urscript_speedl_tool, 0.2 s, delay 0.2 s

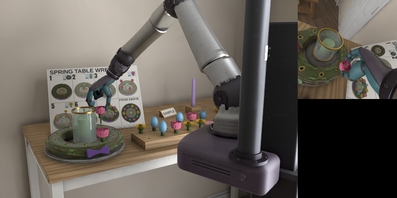R -205 340 1288, 0 100 0, -100 0 -5, 33, tips 16 21 124, 24 69 125, 7 70 125, -11 42 56, -22 41 51. Base. Camera 1273, 0 23 97, 100 1 0

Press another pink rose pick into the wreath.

speedl(in_tool([-0.001, -0.005, 0.049, 0.00, 0.00, 0.00]), a=5)
rq_move(209)
set_thumb([0.000, 0.006, -0.005])
set_index([-0.002, -0.011, -0.005])
set_middle([-0.002, -0.007, -0.001])
set_ring([0.000, 0.000, 0.000])
set_little([0.000, 0.000, 0.000])
set_base([0.000, 0.000, 0.00])
